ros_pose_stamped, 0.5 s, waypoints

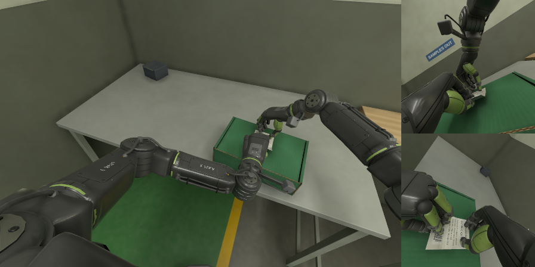R 637 -36 105, 0 2 -100, 46 89 2, 24, tips 15 27 124, 21 67 125, 4 66 125, -13 68 122, -28 69 109. L 562 -30 111, 71 -12 -70, -71 -7 -70, 0, tips 15 -39 125, 21 -49 125, 4 -52 124, -13 -47 122, -28 -49 110. Base. Head 21 46. Camera 99 28 597, 65 25 -72, 36 -93 0
right_pose: {position: {x: 0.6369, y: -0.0365, z: 0.1054}, orientation: {x: 0.238, y: 0.971, z: 0.010, w: 0.000}}
right_gripper: {position: 0.0244}
right_thumb: {thumb_x: 0.0149, thumb_y: 0.0273, thumb_z: 0.1243}
right_index: {index_x: 0.0209, index_y: 0.0670, index_z: 0.1253}
right_middle: {middle_x: 0.0044, middle_y: 0.0664, middle_z: 0.1251}
right_ring: {ring_x: -0.0129, ring_y: 0.0676, ring_z: 0.1216}
right_little: {little_x: -0.0278, little_y: 0.0693, little_z: 0.1092}
left_pose: {position: {x: 0.5621, y: -0.0299, z: 0.1109}, orientation: {x: -0.660, y: 0.644, z: -0.318, w: 0.222}}
left_gripper: {position: 0.0000}
left_thumb: {thumb_x: 0.0154, thumb_y: -0.0387, thumb_z: 0.1247}
left_index: {index_x: 0.0213, index_y: -0.0491, index_z: 0.1253}
left_middle: {middle_x: 0.0044, middle_y: -0.0519, middle_z: 0.1242}
left_ring: {ring_x: -0.0128, ring_y: -0.0474, ring_z: 0.1216}
left_little: {little_x: -0.0277, little_y: -0.0493, little_z: 0.1097}
base: {forward: 0.0000, left: 0.0000, turn_left: 0.000}
head: {pan: 0.365, tilt: 0.799}

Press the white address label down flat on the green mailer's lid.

right_pose: {position: {x: 0.6379, y: -0.0351, z: 0.1029}, orientation: {x: 0.238, y: 0.971, z: 0.010, w: 0.000}}
right_gripper: {position: 0.0242}
right_thumb: {thumb_x: 0.0147, thumb_y: 0.0271, thumb_z: 0.1243}
right_index: {index_x: 0.0208, index_y: 0.0672, index_z: 0.1253}
right_middle: {middle_x: 0.0044, middle_y: 0.0657, middle_z: 0.1243}
right_ring: {ring_x: -0.0129, ring_y: 0.0675, ring_z: 0.1216}
right_little: {little_x: -0.0277, little_y: 0.0692, little_z: 0.1092}
left_pose: {position: {x: 0.5624, y: -0.0286, z: 0.1097}, orientation: {x: -0.654, y: 0.650, z: -0.319, w: 0.219}}
left_thumb: {thumb_x: 0.0176, thumb_y: -0.0508, thumb_z: 0.1206}
left_index: {index_x: 0.0208, index_y: -0.0457, index_z: 0.1241}
left_middle: {middle_x: 0.0046, middle_y: -0.0484, middle_z: 0.1228}
left_ring: {ring_x: -0.0120, ring_y: -0.0444, ring_z: 0.1202}
left_little: {little_x: -0.0277, little_y: -0.0492, little_z: 0.1097}
base: {forward: 0.0000, left: 0.0001, turn_left: 0.000}
